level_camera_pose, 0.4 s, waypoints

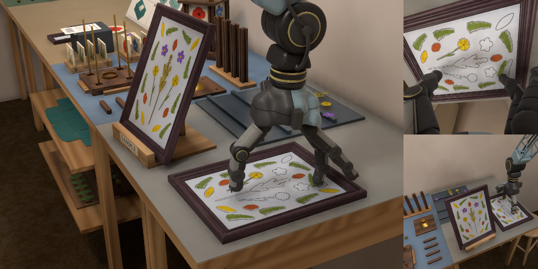R 115 524 894, -7 100 -2, 98 7 20, 130, tips 0 -77 176, 30 125 156, 0 76 178, -30 125 156. Camera 560, -2 44 90, 100 4 0
R529631473493600498598507520130t500500500i500500500m500500500r500500500

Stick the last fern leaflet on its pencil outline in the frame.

R528631473494600498598507520152t500489500i500501500m500515499
